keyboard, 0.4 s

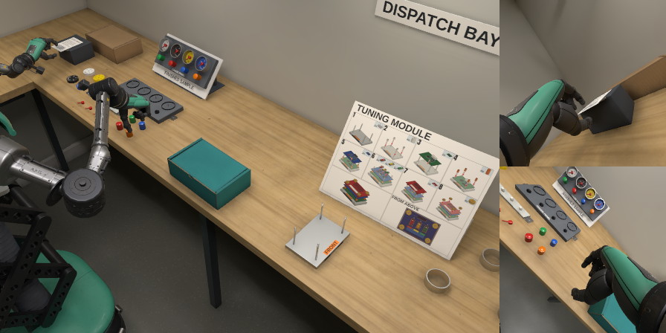R -372 864 1139, 0 100 0, 47 0 88, 32, tips 15 15 124, 15 79 125, 6 44 74, -10 40 66, -22 39 60. L -856 928 1755, 29 54 79, -19 84 -50, 17, tips 15 -24 124, 15 -69 125, 6 -44 75, -10 -40 66, -21 -39 60. Base. Camera 1886, 0 68 73, 100 0 0

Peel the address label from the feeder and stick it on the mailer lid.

R> x1 L> d4 f2 w11 x6 thumb 1 -3 0 index 0 4 0
